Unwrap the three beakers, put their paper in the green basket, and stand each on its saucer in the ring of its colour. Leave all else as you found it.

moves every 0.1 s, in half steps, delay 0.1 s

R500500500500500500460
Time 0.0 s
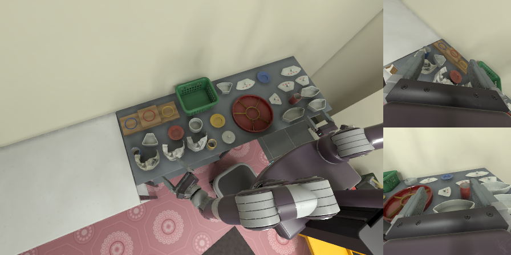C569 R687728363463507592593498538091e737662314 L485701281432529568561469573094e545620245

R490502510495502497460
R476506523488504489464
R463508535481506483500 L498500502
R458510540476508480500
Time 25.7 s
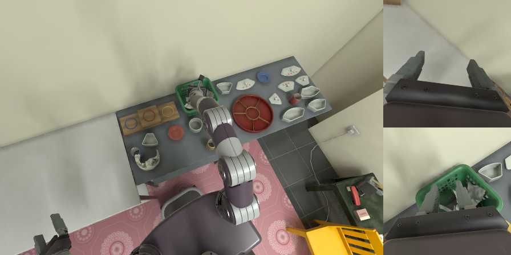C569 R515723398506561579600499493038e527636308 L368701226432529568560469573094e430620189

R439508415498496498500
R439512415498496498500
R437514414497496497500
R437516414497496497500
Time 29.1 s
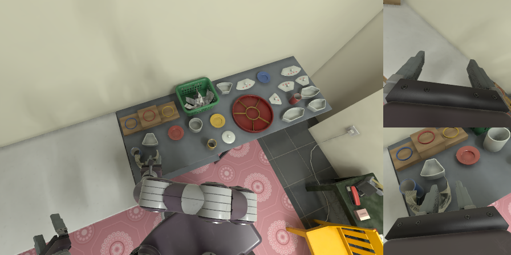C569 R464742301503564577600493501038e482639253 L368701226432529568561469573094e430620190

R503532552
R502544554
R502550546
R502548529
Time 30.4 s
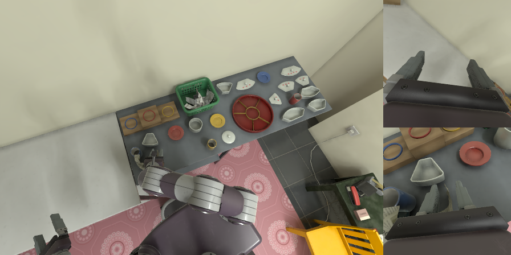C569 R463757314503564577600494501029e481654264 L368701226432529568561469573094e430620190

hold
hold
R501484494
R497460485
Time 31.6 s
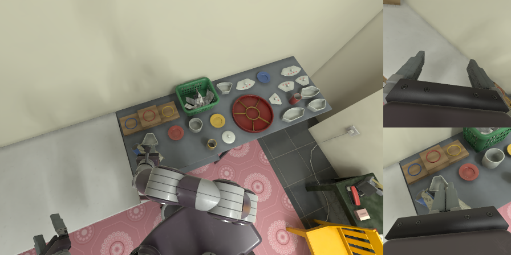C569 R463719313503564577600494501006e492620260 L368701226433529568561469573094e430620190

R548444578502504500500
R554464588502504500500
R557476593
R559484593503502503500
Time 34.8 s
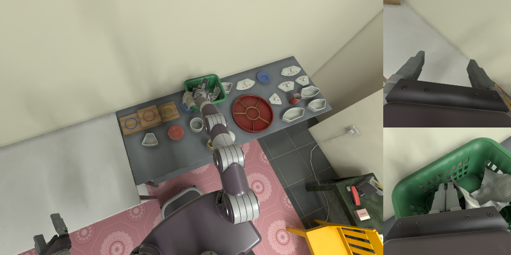C569 R526752419508562578599500490006e533673320 L369701226432529568561469573094e429619189

hold
hold
hold
R500500498
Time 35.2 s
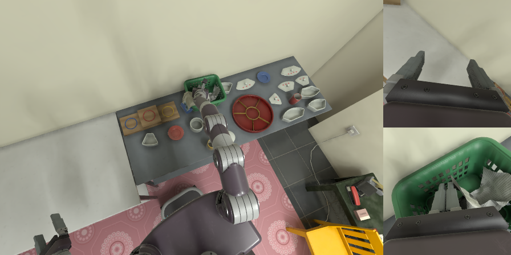C569 R526752419508561578599500490006e533673320 L368701226432529568561469573094e429620189

hold
hold
hold
hold
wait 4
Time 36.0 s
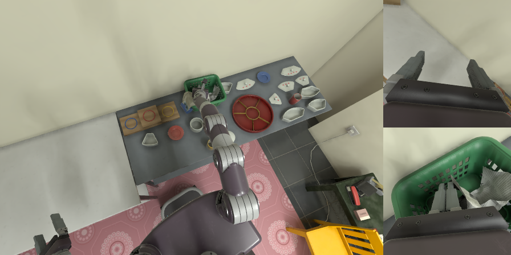C569 R526753419508561578599500490006e533673320 L368701226432529568561469573094e429620189

hold
hold
hold
hold
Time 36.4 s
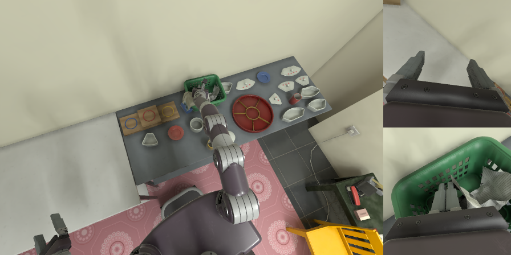C569 R526753419508561578599500490006e533673320 L368701226432529568561469573094e429620189

hold
hold
hold
hold
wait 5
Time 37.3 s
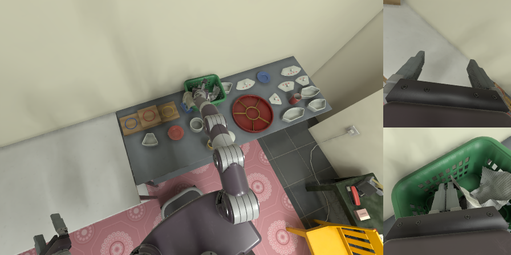C569 R526753419508561578599500490006e533673320 L368701226432529568561469573094e429620189

hold
hold
hold
hold
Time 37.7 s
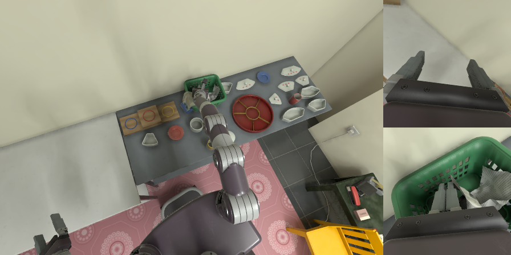C569 R526753419508561578599500490006e533673320 L368701226432529568561469573094e429620189

hold
hold
hold
hold
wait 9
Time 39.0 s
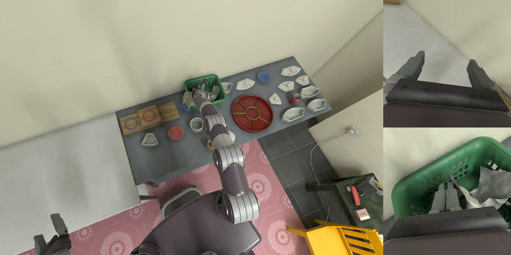C569 R526753419508561578599500490006e533673320 L368701226432529568561469573094e429620189

hold
hold
hold
hold
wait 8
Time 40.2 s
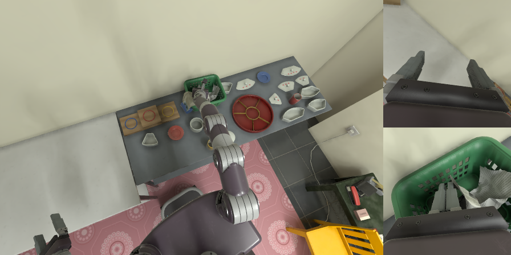C569 R526753419508561578599500490006e533673320 L368701226432529568561469573094e429620189

hold
hold
hold
hold
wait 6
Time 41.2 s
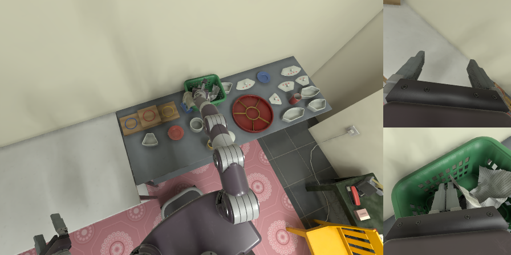C569 R526753419508561578599500490006e533673320 L368701226432529568561469573094e429620189

hold
hold
hold
hold
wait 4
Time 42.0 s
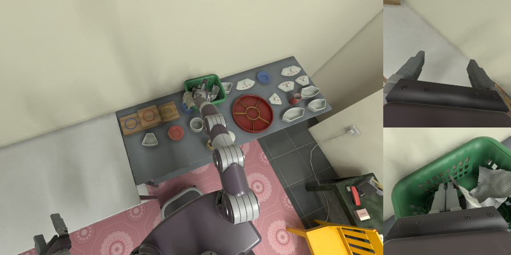C569 R526753419508561578599500490006e533673320 L368701226432529568561469573094e429620189

hold
hold
hold
hold
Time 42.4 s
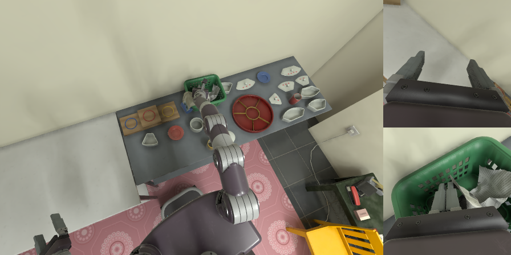C569 R526753419508561578599500490006e533673320 L368701226432529568561469573094e429620189

hold
hold
hold
hold
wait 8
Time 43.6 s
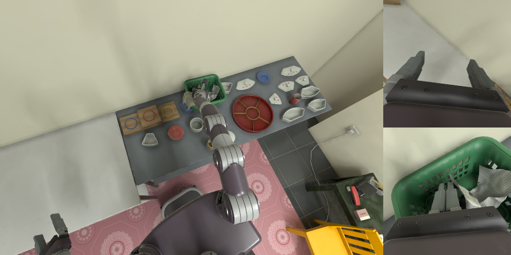C569 R526753419508561578599500490006e533673320 L368701226432529568561469573094e429620189

hold
hold
hold
hold
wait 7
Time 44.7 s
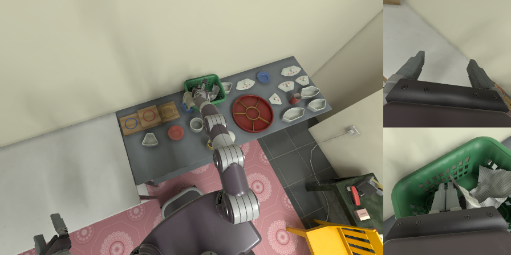C569 R526753419508561578599500490006e533673320 L368701226432529568561469573094e429620189

hold
hold
hold
hold
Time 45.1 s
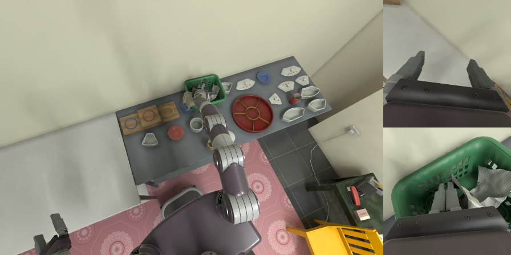C569 R526753419508561578599500490006e533673320 L368701226432529568561469573094e429620189

hold
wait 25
R497474493502498498500 L517508514502508500500
R496450489503494497500 L536516531503518503500
R493440486503492497500 L550524544505524503500
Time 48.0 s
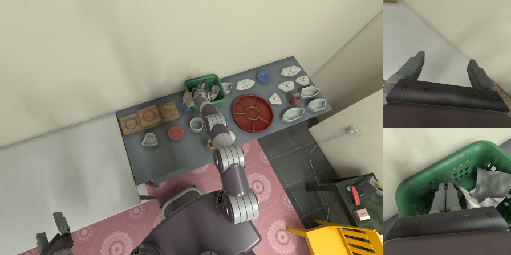C569 R526748418507560580600499492006e533668319 L372703230437527572565469569094e428621190

R491438484503492495500 L559530554506530501500
R484440478503492495500 L564534560506534501500
R477446474503488495500 L568534561507534504500
R470454469504486493500 L570534561508534502500
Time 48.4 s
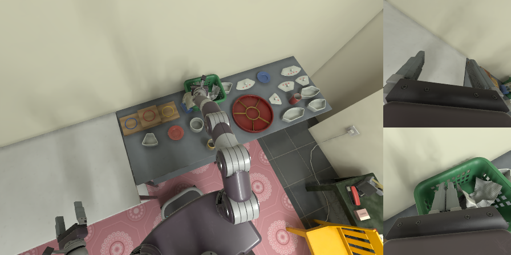C569 R522735414503558582600495499006e532657315 L385711243455523586580467550094e424630193

R465458463504486493500 L570536561508534502500
R462462461504486493500 L571536559508534502500
R460464460505484495500 L573534558508536500500
R458466460505484495500 L571534557506536499500
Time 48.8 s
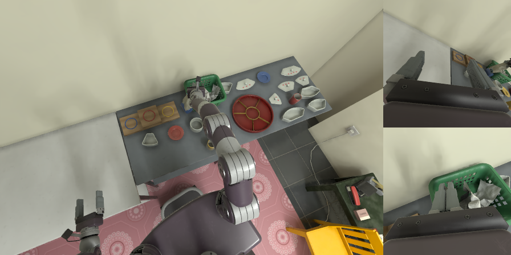C569 R514727406497554584599490510006e530648308 L400719257479517596590466526094e420640199

R458466460506484493500e487462477 L571536557506534499500
R459466462506484493500 L569534557506534499500
R459466462505484495500 L571534557506534499500
R465464465505486495500 L572536555507534497500
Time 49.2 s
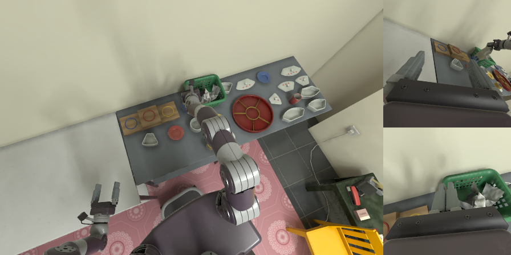C569 R504720397490551585597485521006e527641302 L416727270504512599594465500094e418651210

R471460473505486495500 L570534555507534497500
R482462481505488497500 L572534555505534497500
R492468490502492498500 L570534553505534497500
R497470495502494498500 L567534550505532497500
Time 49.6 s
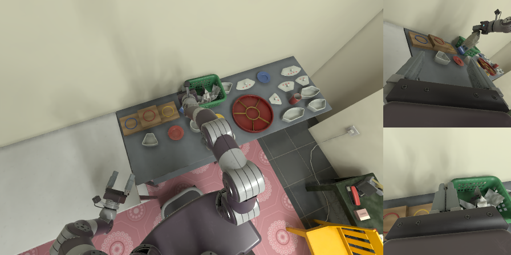C569 R500712393484548586594481529006e528635298 L433735284533506594588463472094e420662223

R498474498502496498500 L559532546505530497500
R498476498504496499500 L547524535504524499500
R498474498504496499500 L534516524502516498500
R500474498502496498500 L518508512
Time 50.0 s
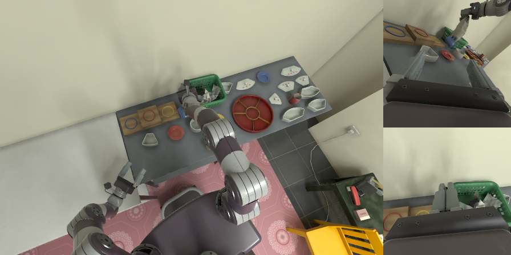C569 R499707393482546587593479530006e528632296 L441740291547503588582462457094e423671232

R500476498502496498500 L508502502500502500500
R500474498
R499476496502498498500
R498476498504496499500
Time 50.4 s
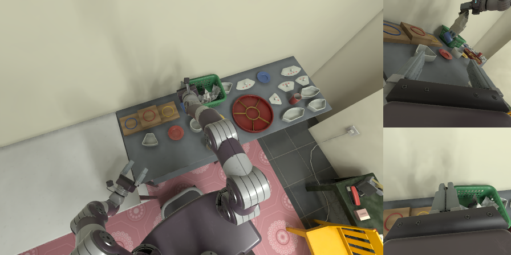C569 R499702393481545587592478532006e529629294 L442741292548503588582462457094e423671232

R498478498502496498500
R500484498
hold
hold
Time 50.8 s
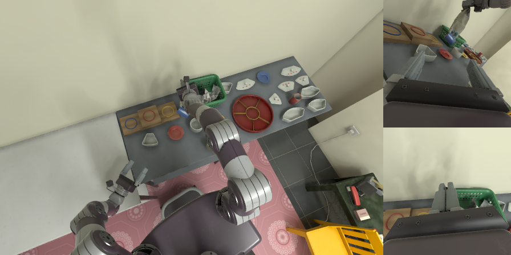C569 R499700393479544587591477533006e530628293 L442741292548503588582462457094e423671232

hold
hold
L500496498
hold
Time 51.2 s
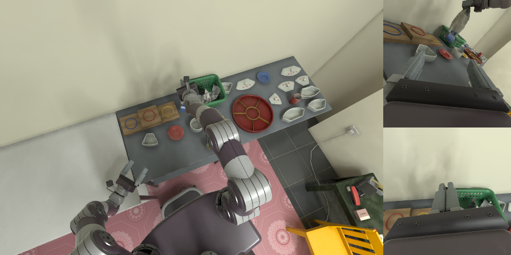C569 R499700393479544587591477533006e530628293 L442740292548503588582462457094e423671232

hold
hold
hold
hold
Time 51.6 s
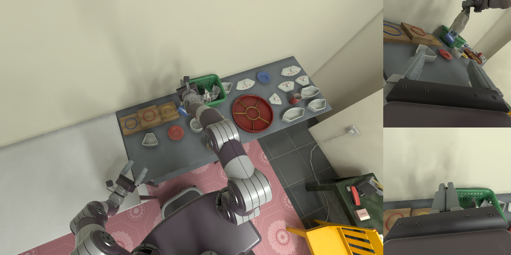C569 R499700393479544587591477533006e530628293 L442740292548503588582462457094e423671232

hold
hold
hold
hold
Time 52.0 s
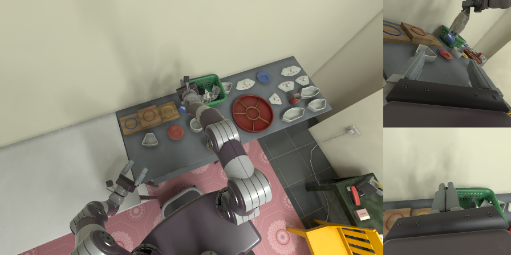C569 R499700393479544587591477533006e530628293 L442740292548503588582462457094e423671232

hold
hold
hold
hold
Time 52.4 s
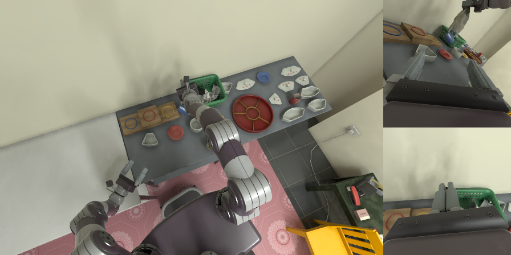C569 R499700393479544587591477533006e530628293 L442740292548503588582462457094e423671232

hold
hold
hold
hold
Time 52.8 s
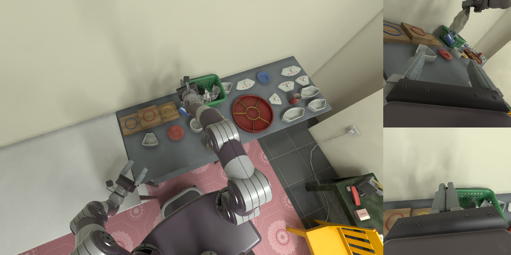C569 R499700393479544587591477533006e530628293 L442740292548503588582462457094e423671232

hold
hold
hold
hold
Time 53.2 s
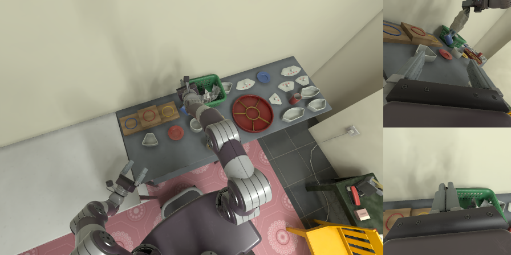C569 R499700393479544587591477533006e530628293 L442740292548503588582462457094e423671232

hold
hold
hold
hold
